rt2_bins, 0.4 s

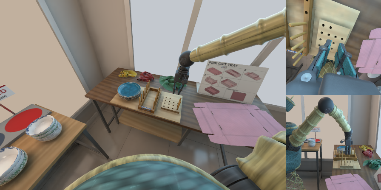R 604 -358 164, 1 0 -100, -52 -86 -1, 22. Base. Head -11 43. Camera 131 -16 611, 72 -14 -68, -19 -98 0

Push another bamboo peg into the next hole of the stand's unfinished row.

0 106 110 126 128 128 128 205 128 128 128 128 128
